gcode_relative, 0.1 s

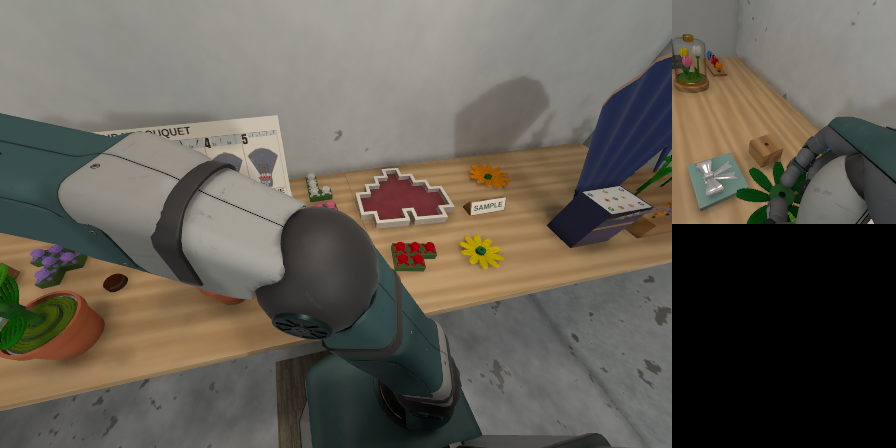R 263 634 251, -29 38 -88, 80 60 0, 6, tips 18 31 107, 18 60 108, 6 44 71. Base. Head -12 49. Camera 17 157 507, 65 -13 -75, -20 -98 0

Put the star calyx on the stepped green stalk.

G91 G1 X-0.6 Y0.2 Z-4.7 A0.0 B0.0 C0.0 S4.8
